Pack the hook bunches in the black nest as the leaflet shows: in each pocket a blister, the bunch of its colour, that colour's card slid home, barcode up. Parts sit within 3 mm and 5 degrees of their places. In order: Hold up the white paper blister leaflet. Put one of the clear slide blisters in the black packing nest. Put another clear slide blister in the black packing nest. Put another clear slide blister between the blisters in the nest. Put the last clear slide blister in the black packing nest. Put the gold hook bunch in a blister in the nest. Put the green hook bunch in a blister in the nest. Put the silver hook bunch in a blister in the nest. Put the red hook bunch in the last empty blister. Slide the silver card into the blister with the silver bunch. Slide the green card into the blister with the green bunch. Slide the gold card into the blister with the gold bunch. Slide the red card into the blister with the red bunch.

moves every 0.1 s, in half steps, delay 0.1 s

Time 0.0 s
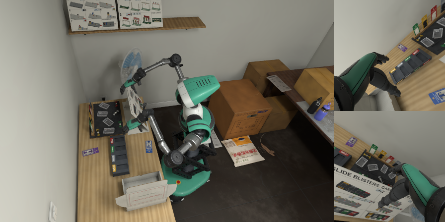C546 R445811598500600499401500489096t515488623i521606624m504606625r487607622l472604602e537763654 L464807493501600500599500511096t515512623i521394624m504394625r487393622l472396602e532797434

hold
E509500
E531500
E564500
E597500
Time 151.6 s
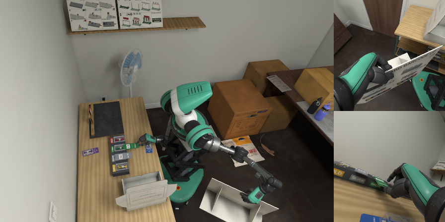C546 R470875516415549481449415507007t515531624i515563625m507544574r490540566l479540559e542872608 L644834399472583548553472580000t515460624i521448626m505448625r488449621l473452609e652825466

R445498487
R448498490
R460496492
R472498495
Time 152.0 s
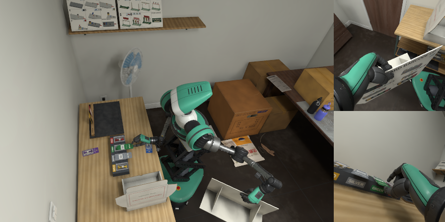C546 R459874513415549481449415507007t515531624i515563625m507544574r490540566l479540559e537875603 L644834399472583548553472580000t515460624i521448626m505448625r488449621l473452609e652825466

R482500497
R490500498 Lr500501500l502501499
R496498500
hold
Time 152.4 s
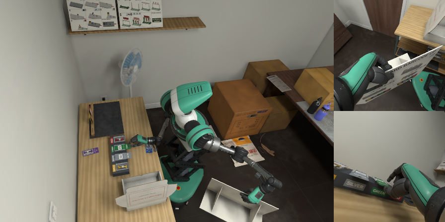C546 R455874512415549481449415507007t515531624i515563625m507544574r490540566l479540559e535875601 L644834399472583548553472580000t515460624i521448626m505448625r488449621l473452609e652825466

hold
R500500500
R510498504
R528492509500500498500
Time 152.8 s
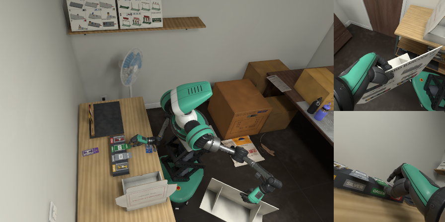C546 R454874512415549481449415507007t515531624i515563625m507544574r490540566l479540559e535875601 L644834399472583548553472580000t515460624i522448626m505448625r487449622l474452608e652825466

R513478519500498494500
R469462527501498488500
R427450531501496482500e469496511
R402444532501494478500e446500504 Lr500502499l500501500
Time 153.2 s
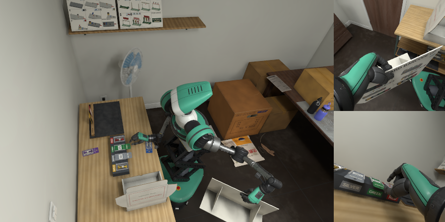C546 R455869516418553480444417506007t515531624i515563625m507544574r490540566l479540559e536874605 L644834399472583548553472580000t515460624i522448626m505448625r487449622l474452608e652825466

R394440531501492476500t500496500i500504500e428500497
R393440529501492474500e412496492
R391438529501492472500e396484491
R390440531501490470500e386472493
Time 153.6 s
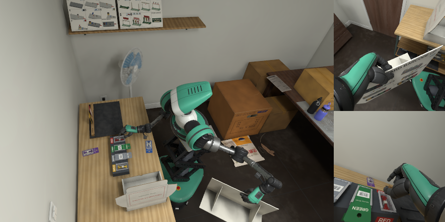C546 R433858522430567476430428502011t515528624i516565625m507544574r490540566l479540559e521874604 L644834399472583548553472580000t515460624i522448626m505448625r487449621l473452609e652825466

R390442535501490470500e386462495
R388446541501492470500e392452495
R388450547501492470500
R390454553501492470500
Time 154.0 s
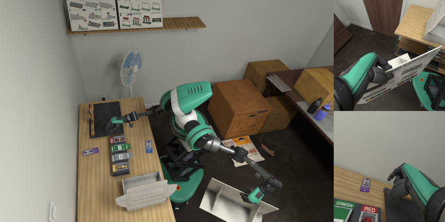C546 R410846528448581473416445496013t515527624i516567625m507544574r490540566l479540559e497866602 L644834399472583548553472580000t515460624i522448626m505448625r487449621l473452609e652825466

R393462563501492470500
R397470573501490470500
R402482582501492470500
R408494590501492472500
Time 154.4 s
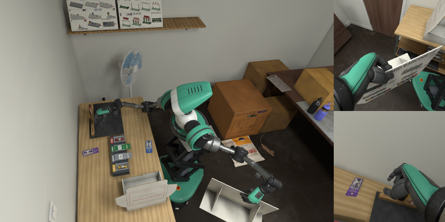C546 R388838541470591472407465488013t515527624i516567625m507544574r490540566l479540559e479852601 L644834399472583548553472580000t515460624i522448626m505448625r487449621l473452609e652825466

R416506596501492474500
R425516601501494476500
R434522595501496478500
R442526581501496482500
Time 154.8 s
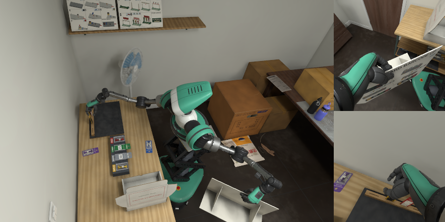C546 R370839560490595471403485482013t515527624i516567625m507544574r490540566l479540559e469838600 L644834399472583548553472580000t515460624i522448626m505448625r487449621l473452609e652825466

R459530560503496486500
R474534539
R485526521502500498500
R496512510
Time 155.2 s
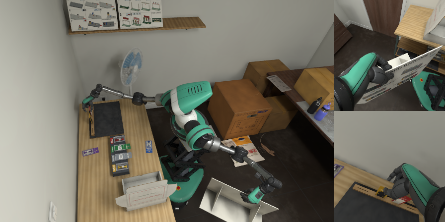C546 R361845574501596472402495479013t515527624i516567625m507544574r490540566l479540559e463826597 L644834399472583548553472580000t515460624i522448626m505448625r487449621l473452609e652825466

R500504504
R500502502500502500500
hold
hold
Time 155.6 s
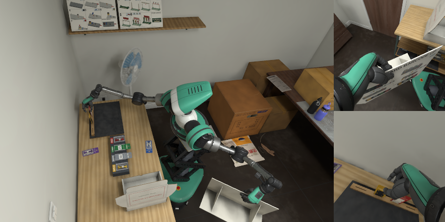C546 R360846575501596472402495479013t515527624i516567625m507544574r490540566l479540559e463825596 L644834399472583548553472580000t515460624i522448626m505448625r487449621l473452609e652825466

R498516500500500498500
R496534500502502498500 Ll500502499
R498540500
R500536502
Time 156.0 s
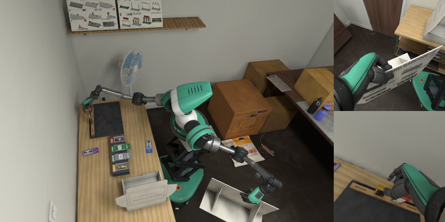C546 R360850575502596472402496480013t515527624i516567625m507544574r490540566l479540559e463826596 L644834399472583548553472580000t515460624i522448626m505448625r487449621l473452609e652825466

R500530502
R500524502
R500516500
R500510500
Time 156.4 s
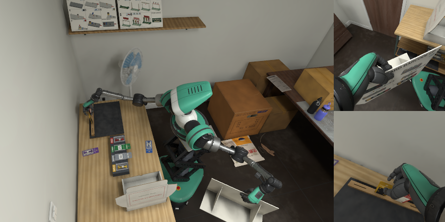C546 R360857575502596473402496480013t515527624i516567625m507544574r490540566l479540559e464829596 L644834399472583548553472580000t515460624i522448626m505448625r487450621l473453608e652825466

R500506500
hold
hold
Rt500504500i499498500
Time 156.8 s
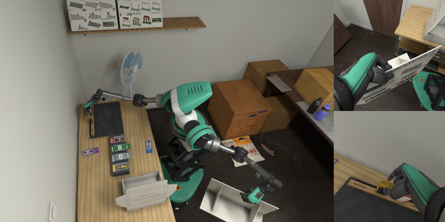C546 R360858575502596473402496480013t515527624i516567625m507544574r490540566l479540559e464830596 L644834399472583548553472580000t515460624i522448626m505448625r487450621l473453608e652825466

Rt500506500i500496500
Rt500506500i500496500
Rt500505500i500495500 Lm500503498l502501499
Rt500505500i500496500
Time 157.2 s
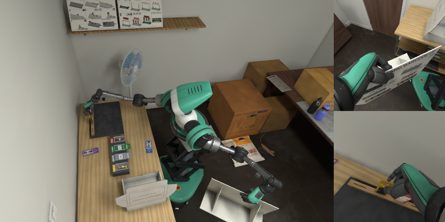C546 R360858575502596473402496480007t515532624i515563625m507544574r490540566l479540559e464830596 L644834399472583548553472580000t515460624i522448626m505448625r487450621l473453608e652825466

Rt500504500i500495500
Rt500505500i501495500
Rt500505500i501495500
Rt500505500i501495500
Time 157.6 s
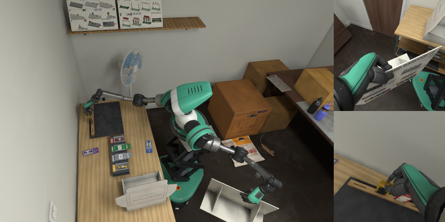C546 R360858575502596473402496480000t515537625i516558626m507544574r490540566l479540559e464830596 L644834399472583548553472580000t515460624i522448626m504448625r487450621l474453608e652825466

Rt500502500i500495500
Rt500503499i500497500
Rt500506498i500497498m500500499r500500498l500500499
Rm500500497r500500497l500500498 Lm500503499l500501500
